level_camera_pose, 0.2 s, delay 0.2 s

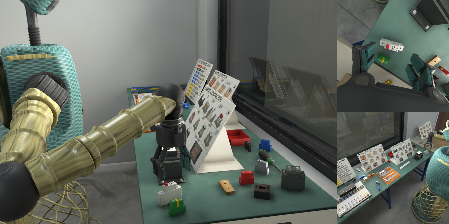R -1 443 910, 0 100 1, 85 -1 52, 85. Base. Camera 565, -1 27 96, 100 3 0
R500611478500600501585499552085 B500500500

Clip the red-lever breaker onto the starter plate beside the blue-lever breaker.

R500613475500600500585500552085
